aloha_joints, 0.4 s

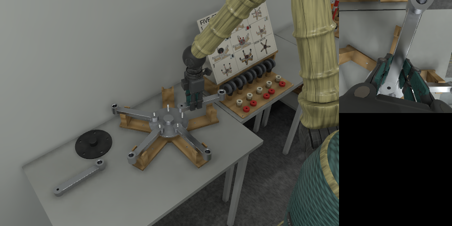R joints 168 17 -35 128 -13 -33 132, 454 -538 129, -1 -1 -100, -35 94 -1, 29. Torso joints 532. Camera 502 416 1033, 4 -70 -71, -100 -1 -4
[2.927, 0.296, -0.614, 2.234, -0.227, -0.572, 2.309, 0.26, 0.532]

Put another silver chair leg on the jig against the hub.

[2.896, 0.289, -0.622, 2.242, -0.189, -0.544, 2.271, 0.17, 0.532]
